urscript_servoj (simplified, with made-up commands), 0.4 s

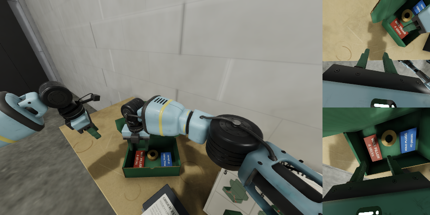R joints 118 -11 -95 52 -86 86 -117, 553 103 900, 0 1 -100, -1 -100 -1, 61. L joints 106 53 -64 99 85 -91 -9, 562 282 986, 22 -19 -96, -79 -61 -6, 40. Torso joints 398. Base. Camera 207 1 1325, 86 0 -52, 0 -100 0
right: servoj([2.0552, -0.1953, -1.6611, 0.8993, -1.5006, 1.4929, -2.0356])
right: rq_move(114)
left: servoj([1.8467, 0.9293, -1.1201, 1.7346, 1.4769, -1.5838, -0.1594])
left: rq_move(163)
set_torso([0.398])
set_base([0.000, 0.000, 0.0000])

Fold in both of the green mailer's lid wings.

right: servoj([2.1072, 0.1691, -1.5960, 1.2874, -1.4232, 1.5075, -1.4812])
left: servoj([1.9493, 0.6944, -1.1510, 1.3390, 1.5441, -1.7705, -0.8647])
set_base([0.000, 0.000, -0.0001])
